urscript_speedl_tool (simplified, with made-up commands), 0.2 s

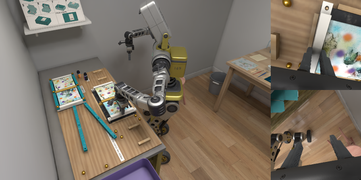R -62 811 1476, 0 100 0, -6 0 100, 66. L -97 870 830, 0 100 1, -47 -1 88, 19. Base. Camera 944, -1 63 77, 100 1 0

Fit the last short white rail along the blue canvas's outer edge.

right: speedl(in_tool([0.000, 0.000, 0.000, 0.00, 0.00, 0.00]), a=5)
right: rq_move(102)
left: speedl(in_tool([-0.003, -0.003, 0.047, 0.00, 0.00, 0.00]), a=5)
left: rq_move(255)
set_base([0.000, 0.000, 0.00])
